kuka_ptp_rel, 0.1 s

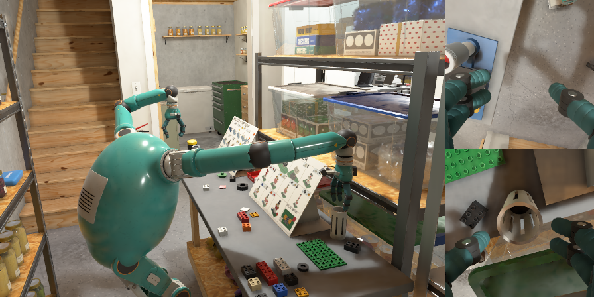R joints 105 100 -82 46 104 -95 -80, 439 -699 140, 0 1 -100, 63 78 1, 62, tips 0 -40 146, 12 40 146, -12 39 147. L joints 134 96 -75 118 -59 105 -136, 387 288 244, -1 0 -100, -98 20 1, 60, tips 0 39 145, 12 -38 147, -12 -38 147. Torso joints 386. Base. Camera -629 -1286 683, 63 73 -27, 75 -66 -3

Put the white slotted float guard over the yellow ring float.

L: PTP_REL {A1 -0.03, A2 0.00, A3 -0.02, A4 -0.04, A5 -0.03, A6 -0.01, A7 -0.06}
L: GRIP(60.2)
